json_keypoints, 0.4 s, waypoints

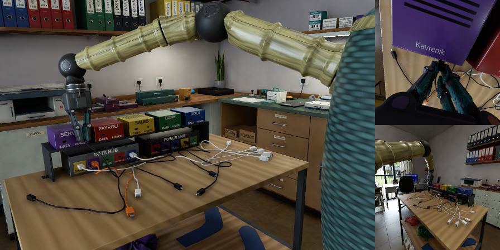R 944 -17 154, -13 5 -99, -35 -94 0, 12. Base. Camera 132 565 398, 54 -81 -23, -84 -55 -2
{"arm": {"points": [959.9, -22.9, 272.6, 949.8, -2.2, 153.8, 938.7, -32.0, 153.8]}, "base": [0.0, 0.0, 0.000]}

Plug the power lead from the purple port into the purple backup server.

{"arm": {"points": [970.5, -27.2, 272.9, 960.3, -12.7, 153.8, 953.4, -31.5, 153.8]}, "base": [0.0, 0.0, -0.001]}
